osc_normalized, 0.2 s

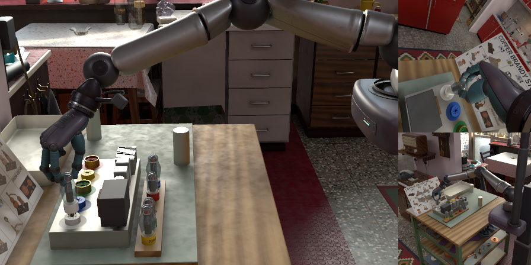R 791 118 172, 1 1 -100, 72 69 2, 17, tips 15 30 124, 25 62 125, 5 62 125, -10 43 56, -22 42 51. Base. Camera 510 1150 703, 0 -92 -39, -100 0 -1

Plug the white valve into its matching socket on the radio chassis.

[-0.003, 0.002, -0.062, 0.000, 0.000, 0.000, 0.95, 0.000, 0.000, 0.000, 0.000, 0.000, 0.000, 0.000, 0.000, 0.000, 0.000, 0.000, 0.000, 0.000, 0.000, 0.000, 0.000, 0.000, 0.000]
